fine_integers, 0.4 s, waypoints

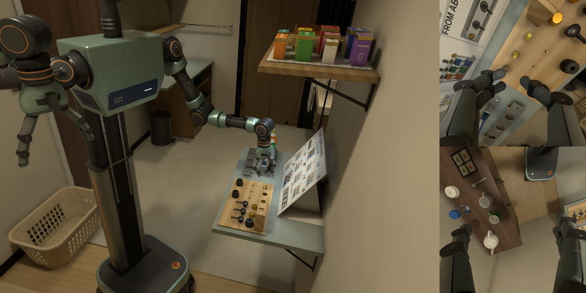R 331 -396 550, 0 0 -100, 0 100 0, 126, tips 0 -75 146, 12 74 147, -12 74 147. L 514 366 115, 8 3 -100, -63 -77 -7, 22, tips 0 20 145, 12 -19 147, -12 -18 146. Base. Camera 940 -649 882, -48 72 -51, 82 57 3
33145,-39574,55047,0,-31400,-6,12610,0,-7489,14559,1152,7364,14674,-1152,7364,14674,51443,36592,11520,-29025,10426,-1020,2155,0,1999,14515,1152,-1908,14654,-1152,-1824,14624,0,0,0

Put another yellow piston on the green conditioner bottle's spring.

33122,-39485,55044,2,-31411,-3,12610,0,-7487,14560,1151,7361,14675,-1151,7360,14675,52849,34998,8477,-28957,10501,-1088,2145,0,1928,14517,1151,-1898,14704,-1151,-1798,14566,43,-30,1
